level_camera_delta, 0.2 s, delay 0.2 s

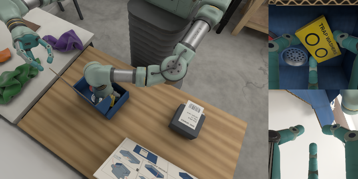R -349 454 321, 56 32 -77, 58 -81 8, 40, tips 0 -28 146, 24 14 146, -24 14 146. L -151 712 289, 0 100 0, 99 0 -15, 61, tips 0 48 146, 28 -17 145, -30 -17 145. Base. Camera 731, -1 90 43, 100 1 0

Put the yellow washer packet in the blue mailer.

R528500481501500499492t500504500i496498500m504498500 L501500500500500500486t500499500i500501500m500501500 B500500500
